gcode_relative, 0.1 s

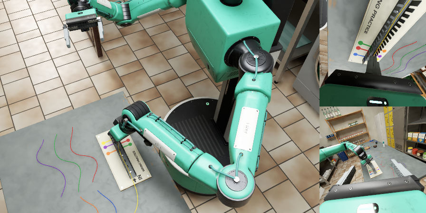R 569 -87 1091, 13 97 -18, 98 -15 -9, 110. L 556 197 847, 33 -23 -92, 88 42 21, 0. Camera 636 832 1892, -22 -56 -80, -94 35 1

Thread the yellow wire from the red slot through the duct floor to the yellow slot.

T2 G91 G1 X1.2 Y-4.0 Z-0.2 A-0.4 B0.7 C4.0 S0.0
